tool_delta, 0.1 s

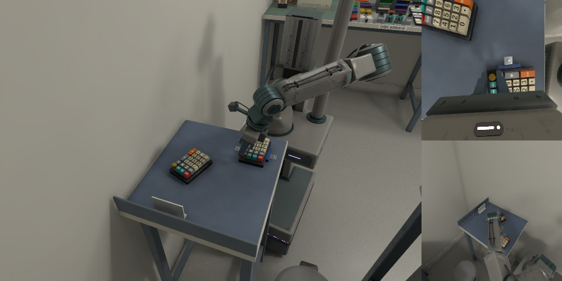R 83 659 696, -27 95 12, 37 -2 93, 20. Base. Camera 1563, -3 66 75, 100 4 0

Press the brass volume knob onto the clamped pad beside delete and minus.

R507508448500499500540 B500500500
